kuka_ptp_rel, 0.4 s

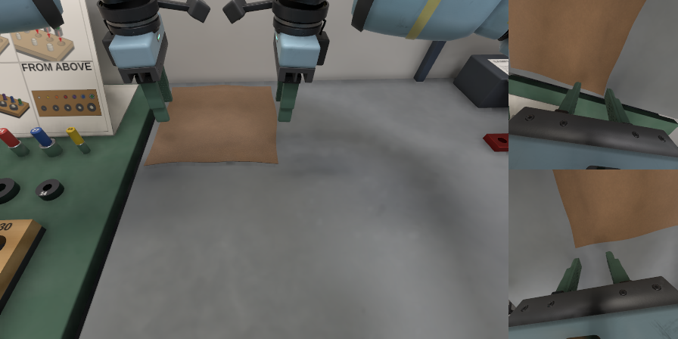R joints 136 15 -89 75 103 -95 -30, 577 -50 97, 0 5 -100, 100 0 0, 46. L joints 142 29 -97 84 106 -93 -29, 573 153 99, 1 -1 -100, -99 -12 0, 45. Torso joints 313. Base. Head 0 50. Camera 220 0 349, 64 0 -77, 0 -100 0

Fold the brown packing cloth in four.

R: PTP_REL {A1 -4.18, A2 -8.13, A3 -1.14, A4 -17.38, A5 -3.69, A6 1.79, A7 -10.05}
L: PTP_REL {A1 -4.60, A2 -4.05, A3 -1.81, A4 -13.11, A5 -3.03, A6 1.87, A7 -7.27}
SET_torso({t1 -1.1})
